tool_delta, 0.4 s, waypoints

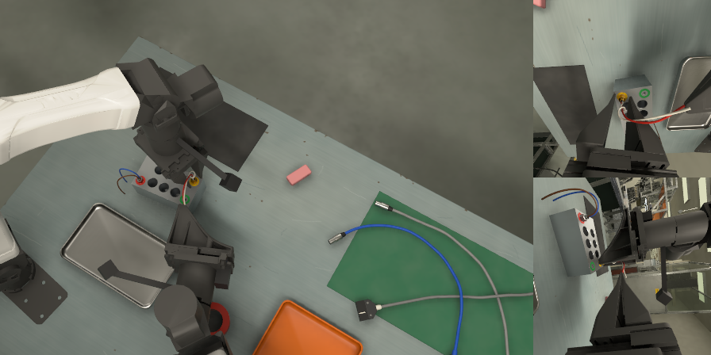R -137 852 261, 12 11 99, 1 -99 11, 0. L -127 898 334, 0 100 -1, -72 -1 -70, 22. Camera 962, 0 94 35, 100 0 0

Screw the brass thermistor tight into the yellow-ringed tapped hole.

R500500500500501501500 L499500500500500481486
